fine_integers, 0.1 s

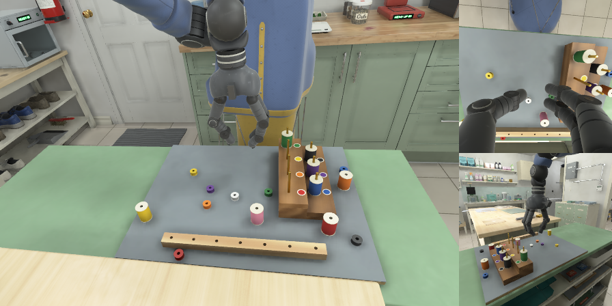R 571 97 145, 2 5 -100, -17 98 5, 33, tips 0 -28 177, 15 27 178, -15 27 178. Camera 1080 271 509, -73 -30 -61, -32 94 -9
57095,9729,14546,-2701,31045,754,3264,0,-2795,17659,1517,2711,17811,-1517,2728,17835

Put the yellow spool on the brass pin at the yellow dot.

60562,6232,13928,-2699,31091,612,3286,0,-2805,17656,1517,2722,17805,-1517,2773,17829
